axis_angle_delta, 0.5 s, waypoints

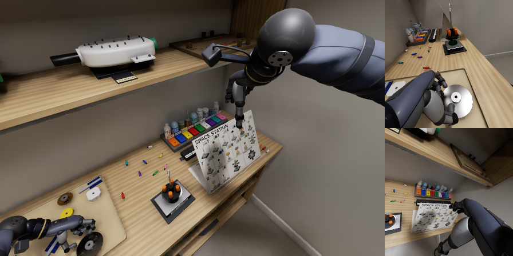R 493 -129 527, 0 0 -100, 100 0 0, 96, tips 15 -12 123, 21 106 124, 4 106 125, -13 107 122, -28 104 102. L 332 408 47, -32 -35 -88, -74 67 0, 26, tips 16 -18 106, 16 -75 107, 6 -43 75, -10 -40 66, -21 -39 60. Base. Head -2 41. Camera 135 -3 775, 76 -3 -65, -3 -100 0

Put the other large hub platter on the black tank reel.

right position: 0.0 0.0 0.0
left position: -1.3 -1.6 -3.7; rotation: -0.08 -1.00 0.00 0.5; gripper: 1.9; thumb: 0.1 -0.5 0.0; index: 0.1 0.7 0.0; middle: 0.0 0.0 0.0; ring: 0.0 0.0 0.0; little: 0.0 0.0 0.0
base: 0.0 0.0 0.0
